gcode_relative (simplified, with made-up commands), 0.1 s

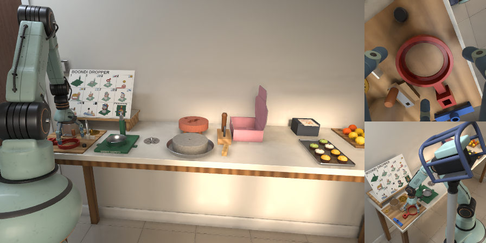R 359 213 57, 0 0 -100, -65 76 0, 119, tips 0 -68 146, 59 33 147, -58 34 147. Base. Camera -555 -659 525, 91 26 -33, 28 -96 0

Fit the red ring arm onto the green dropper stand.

G91 G1 X0.6 Y0.0 Z-9.4 A0.0 B0.0 C0.0 S120.1
